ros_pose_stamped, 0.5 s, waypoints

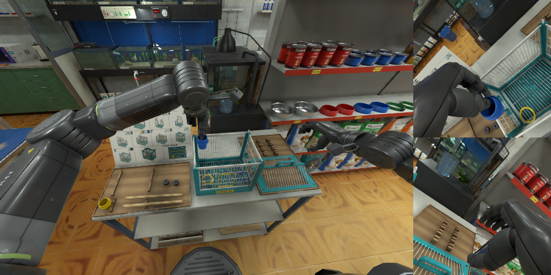R 429 -435 247, 41 1 -91, 91 3 41, 60, tips 15 9 124, 21 84 126, 4 84 126, -12 84 122, -28 87 109. L 438 -25 300, -15 2 -99, -98 11 15, 0, tips 15 -41 125, 23 -54 125, 6 -52 125, -10 -42 58, -22 -41 53. Base. Head -5 43. Camera 74 -10 627, 73 -6 -68, -9 -100 0
right_pose: {position: {x: 0.4290, y: -0.4350, z: 0.2472}, orientation: {x: 0.678, y: 0.704, z: 0.150, w: 0.147}}
right_gripper: {position: 0.0602}
right_thumb: {thumb_x: 0.0150, thumb_y: 0.0092, thumb_z: 0.1243}
right_index: {index_x: 0.0209, index_y: 0.0844, index_z: 0.1256}
right_middle: {middle_x: 0.0041, middle_y: 0.0844, middle_z: 0.1256}
right_ring: {ring_x: -0.0123, ring_y: 0.0844, ring_z: 0.1217}
right_little: {little_x: -0.0275, little_y: 0.0869, little_z: 0.1087}
left_pose: {position: {x: 0.4379, y: -0.0248, z: 0.2997}, orientation: {x: 0.664, y: -0.744, z: -0.056, w: 0.048}}
left_gripper: {position: 0.0000}
left_thumb: {thumb_x: 0.0148, thumb_y: -0.0410, thumb_z: 0.1248}
left_index: {index_x: 0.0233, index_y: -0.0543, index_z: 0.1254}
left_middle: {middle_x: 0.0059, middle_y: -0.0524, middle_z: 0.1255}
left_ring: {ring_x: -0.0103, ring_y: -0.0415, ring_z: 0.0580}
left_little: {little_x: -0.0217, little_y: -0.0410, little_z: 0.0528}
base: {forward: 0.0000, left: 0.0000, turn_left: 0.000}
head: {pan: -0.086, tilt: 0.751}

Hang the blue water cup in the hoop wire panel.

right_pose: {position: {x: 0.4346, y: -0.4616, z: 0.2085}, orientation: {x: 0.675, y: 0.697, z: 0.172, w: 0.169}}
right_gripper: {position: 0.0598}
right_thumb: {thumb_x: 0.0152, thumb_y: 0.0096, thumb_z: 0.1243}
right_index: {index_x: 0.0209, index_y: 0.0846, index_z: 0.1256}
right_middle: {middle_x: 0.0041, middle_y: 0.0846, middle_z: 0.1256}
right_ring: {ring_x: -0.0123, ring_y: 0.0846, ring_z: 0.1217}
right_little: {little_x: -0.0274, little_y: 0.0870, little_z: 0.1087}
left_pose: {position: {x: 0.4174, y: -0.1799, z: 0.2873}, orientation: {x: 0.710, y: -0.694, z: -0.087, w: 0.080}}
left_thumb: {thumb_x: 0.0151, thumb_y: -0.0490, thumb_z: 0.1224}
left_index: {index_x: 0.0226, index_y: -0.0510, index_z: 0.1242}
left_middle: {middle_x: 0.0056, middle_y: -0.0476, middle_z: 0.1232}
left_ring: {ring_x: -0.0104, ring_y: -0.0417, ring_z: 0.0580}
left_little: {little_x: -0.0211, little_y: -0.0402, little_z: 0.0534}
head: {pan: -0.085, tilt: 0.749}
